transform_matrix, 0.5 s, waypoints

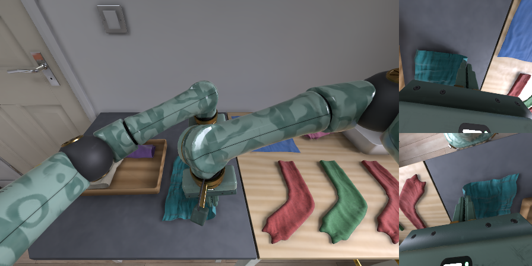R 385 -34 90, 1 -12 -99, -2 99 -12, 2. L 593 -37 89, 15 -13 -98, -1 -99 13, 2. Base. Head 0 42. Camera 193 0 501, 74 0 -67, 0 -100 0
right matrix: -1.000 -0.017 0.014 0.385 -0.019 0.992 -0.122 -0.034 -0.011 -0.122 -0.992 0.090; gripper: 0.002
left matrix: 0.988 -0.007 0.151 0.593 0.013 -0.991 -0.131 -0.037 0.151 0.132 -0.980 0.089; gripper: 0.002
base: 0.000 0.000 0.000
head: -0.002 0.733

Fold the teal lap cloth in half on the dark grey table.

right matrix: -1.000 -0.019 0.011 0.383 -0.020 0.980 -0.198 0.009 -0.007 -0.198 -0.980 0.082; gripper: 0.004
left matrix: 0.993 -0.016 0.118 0.591 0.009 -0.978 -0.207 0.005 0.119 0.207 -0.971 0.080; gripper: 0.003
